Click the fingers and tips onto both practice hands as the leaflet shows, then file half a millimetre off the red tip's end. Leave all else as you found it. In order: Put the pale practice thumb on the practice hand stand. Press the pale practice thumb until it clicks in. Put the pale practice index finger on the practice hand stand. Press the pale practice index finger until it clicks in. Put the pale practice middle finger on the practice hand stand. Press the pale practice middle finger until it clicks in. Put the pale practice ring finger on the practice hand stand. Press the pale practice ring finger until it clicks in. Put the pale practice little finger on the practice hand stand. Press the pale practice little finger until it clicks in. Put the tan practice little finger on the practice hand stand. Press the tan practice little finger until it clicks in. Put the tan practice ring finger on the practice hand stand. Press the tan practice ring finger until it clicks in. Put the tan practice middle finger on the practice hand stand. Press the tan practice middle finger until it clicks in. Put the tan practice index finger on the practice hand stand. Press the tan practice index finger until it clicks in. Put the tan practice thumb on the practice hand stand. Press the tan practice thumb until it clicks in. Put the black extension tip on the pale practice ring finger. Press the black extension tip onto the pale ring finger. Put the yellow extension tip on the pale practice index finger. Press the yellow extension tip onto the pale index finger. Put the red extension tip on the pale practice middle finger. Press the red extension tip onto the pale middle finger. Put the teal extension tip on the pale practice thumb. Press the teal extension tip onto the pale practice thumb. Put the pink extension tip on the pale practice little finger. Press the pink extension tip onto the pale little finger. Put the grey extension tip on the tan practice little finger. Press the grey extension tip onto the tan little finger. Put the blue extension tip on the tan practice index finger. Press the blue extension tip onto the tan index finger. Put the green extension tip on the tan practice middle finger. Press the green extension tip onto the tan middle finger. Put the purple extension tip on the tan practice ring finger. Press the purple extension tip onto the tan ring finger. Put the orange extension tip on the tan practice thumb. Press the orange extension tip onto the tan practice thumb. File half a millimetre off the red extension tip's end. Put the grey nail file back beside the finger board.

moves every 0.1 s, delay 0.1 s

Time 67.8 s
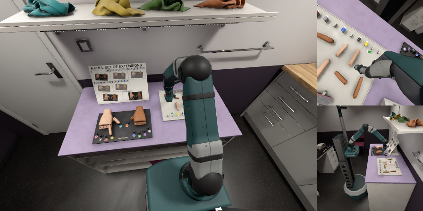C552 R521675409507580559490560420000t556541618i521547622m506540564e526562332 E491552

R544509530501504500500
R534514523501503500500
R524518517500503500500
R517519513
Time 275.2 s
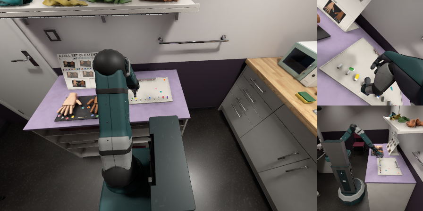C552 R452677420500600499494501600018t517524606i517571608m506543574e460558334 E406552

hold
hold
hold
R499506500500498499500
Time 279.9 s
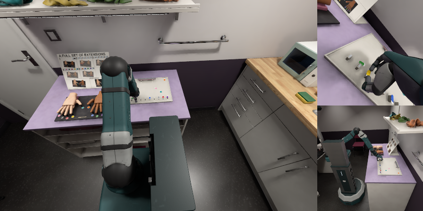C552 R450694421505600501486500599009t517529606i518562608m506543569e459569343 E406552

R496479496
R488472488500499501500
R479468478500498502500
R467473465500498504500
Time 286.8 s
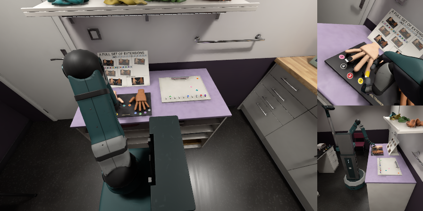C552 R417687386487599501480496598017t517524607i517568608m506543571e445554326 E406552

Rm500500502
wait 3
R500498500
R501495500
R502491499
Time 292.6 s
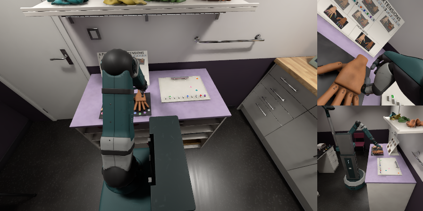C552 R467677420500600500505500600018t517524606i517570608m506543574e468558333 E406552

B463500502
B455500502
B449500502
B443500502
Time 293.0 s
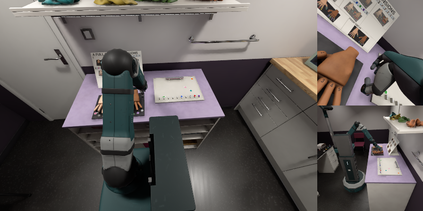C552 R467677420500600500505500600018t517524606i517570608m506543574e467558333 E406552

B438500503
B435500503
B432500503
B430500503
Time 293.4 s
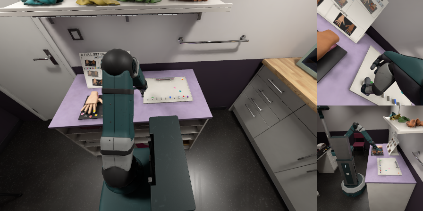C552 R467677420500600500505500600018t517524606i517570608m506543574e467558333 E406552

B429500504
B429499504
B430500503
B433500501
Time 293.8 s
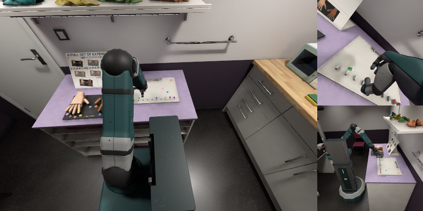C552 R467677420500600500505500600018t517524606i517570608m506543574e470558334 E406552

B437500502
B442500503
B447500502
B453500502
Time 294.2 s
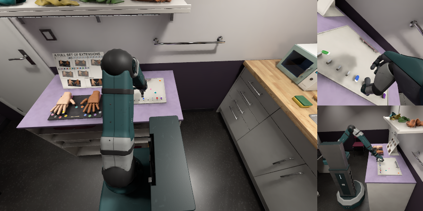C552 R467677420500600500505500600018t517524606i517570608m506543574e466558333 E406552

B460500502
B468500501
B477500501
B485500500
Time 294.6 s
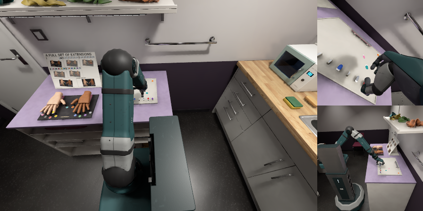C552 R467677420500600500505500600018t517524606i517570608m506543574e466558333 E406552

hold
hold
hold
hold
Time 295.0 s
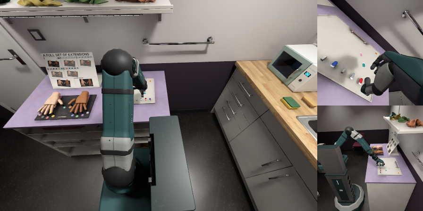C552 R467677420500600500505500600018t517524606i517570608m506543574e466558333 E406552

hold
R502506500500498498500
R504513500500496497500
R507521501500494495500
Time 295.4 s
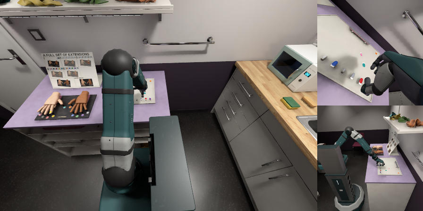C552 R468679420502600500503500600018t517524606i517570608m506543574e467559335 E406552

R509526500500493494500
R508521500500494495500
R505513500501496496500
R502506500
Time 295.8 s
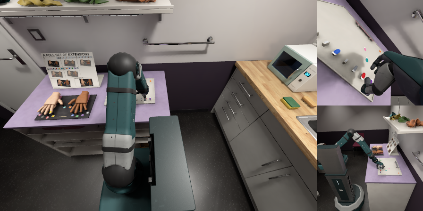C552 R471687420509600500495500600018t517524606i517570608m506543574e468563339 E406552

hold
hold
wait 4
R500504500499501501500
R500508501499502502500
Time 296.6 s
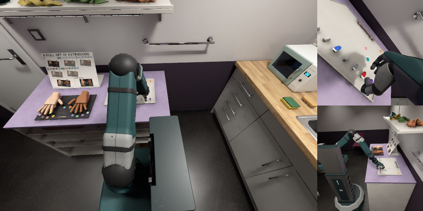C552 R471689420510600501494500600018t517524606i517570608m506543574e468565340 E406552

R500512501500503502500
R500513500500503502500
R499509500
R499505500
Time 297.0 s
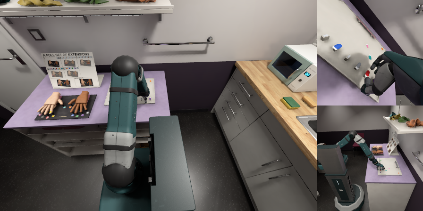C552 R471694420507600500498500600018t517524606i517570608m506543574e469567342 E406552

R500502500
hold
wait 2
Rt501505500i501495500
hold
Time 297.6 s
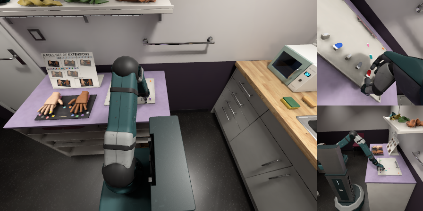C552 R471695420507600500497500600018t517524606i517570608m506543574e469568343 E406552

Rt500504500i500495500
Rt500502500i501495500
Ri501495500
Ri500497500
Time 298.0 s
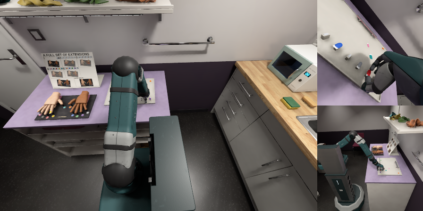C552 R471695420507600500497500600010t518528606i518564608m506543574e469568343 E406552

Rt500500499i500499499m500500499
Rm500500497
Rt500502499i500497499
Rm500500497
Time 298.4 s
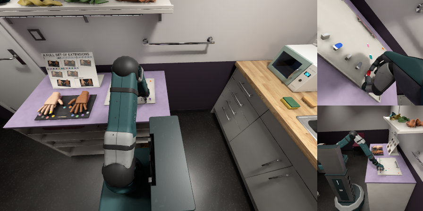C552 R471695420507600500497500600010t518528606i518562608m506543572e469568343 E406552

hold
hold
Rm500500499
hold
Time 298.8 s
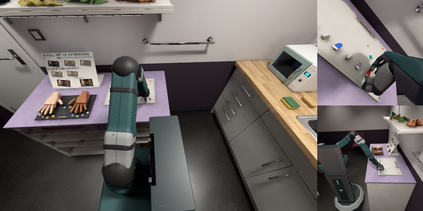C552 R471694420507600500497500600009t518529607i518562608m507543569e469568343 E406552

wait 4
R500498500
R500495500
R499490499
R498485496
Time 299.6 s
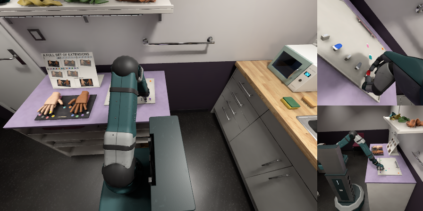C552 R471694420507600500497500600009t518529606i518562608m507543569e469568342 E406552

R491483486500500501500
R483483474501500502500
R475482460501501504500
R469482451500501505500
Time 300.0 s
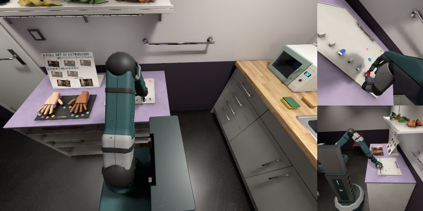C552 R466686412505600501497499600009t518529606i518562608m507543569e466558333 E406552

R468484450500500506500
R470485455499500505500
R476486464499499504500
R481488473499498502500
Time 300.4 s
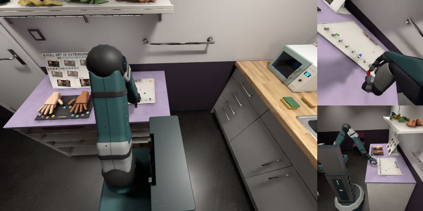C552 R455679394498600502498498600009t518529606i518562608m507543569e462549324 E406552

R486492482499498501500
R491495489499499501500
R495498495
hold
